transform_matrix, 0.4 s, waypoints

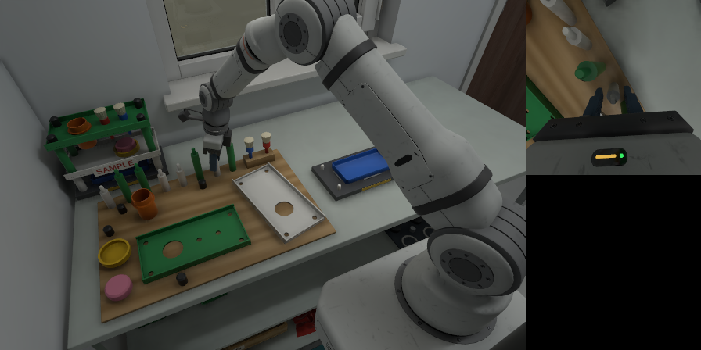R 653 264 59, 7 15 -99, 89 -45 0, 38. Base. Camera -70 375 674, 68 -25 -69, -38 -92 -5
matrix: 0.442 0.894 0.073 0.653 0.881 -0.448 0.152 0.264 0.168 -0.003 -0.986 0.059; gripper: 0.038
base: 0.000 0.000 0.000

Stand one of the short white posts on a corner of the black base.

matrix: 0.443 0.894 0.073 0.653 0.881 -0.449 0.152 0.264 0.168 -0.003 -0.986 0.059; gripper: 0.011
